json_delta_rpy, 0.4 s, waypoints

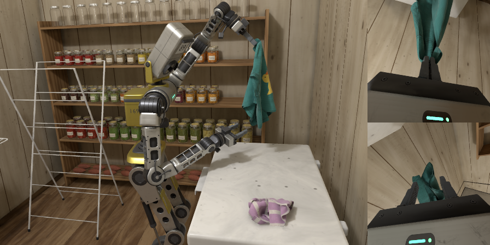R 445 -5 1020, 76 62 18, -65 72 26, 55. L 503 7 1437, 70 -6 -71, 9 100 0, 3. Base. Camera 388 -1528 1535, -14 94 -30, 99 13 -4

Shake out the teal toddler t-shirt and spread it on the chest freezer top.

{"right": {"position": {"x": 10.1, "y": 23.6, "z": -5.6}, "rotation": {"roll": 2.6, "pitch": 1.3, "yaw": -4.5}}, "left": {"position": {"x": -0.2, "y": 1.4, "z": 0.2}, "rotation": {"roll": -0.1, "pitch": 0.0, "yaw": 0.0}, "grip": 0.01}}
